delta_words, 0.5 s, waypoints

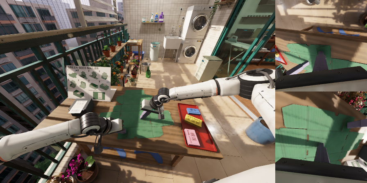R 30 527 389, -38 91 17, -92 -38 -4, 0. L -82 519 283, 34 87 36, -93 38 -3, 0. Base. Head -18 38. Camera 1364, 0 61 79, 100 0 0

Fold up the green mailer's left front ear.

R right 7 down 19 near 3 tipnear 1 tipright 2 open 1 L left 55 up 48 away 4 tipnear 1 tipleft 8 B500500500 E501500
